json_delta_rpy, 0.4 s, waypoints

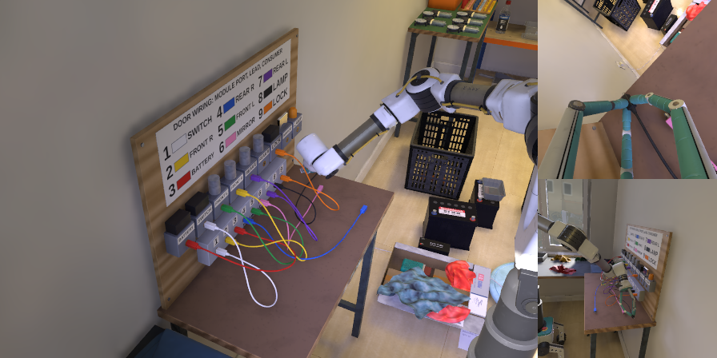R 621 -554 40, 8 -69 -72, -8 71 -70, 6, tips 0 -5 196, 12 4 199, -10 4 199. Base. Camera 269 870 1025, 29 -76 -58, -93 -36 0

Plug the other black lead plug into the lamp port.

{"arm": {"position": {"x": -49.4, "y": 9.2, "z": 101.2}, "rotation": {"roll": -1.3, "pitch": -0.4, "yaw": 15.4}, "grip": 0.09, "thumb": {"thumb_x": 0.0, "thumb_y": 11.6, "thumb_z": -4.3}, "index": {"index_x": -28.1, "index_y": -12.9, "index_z": -13.0}, "middle": {"middle_x": 27.0, "middle_y": -10.0, "middle_z": -12.0}}, "base": {"forward": 0.2, "left": 0.7, "turn_left": 0.0}}
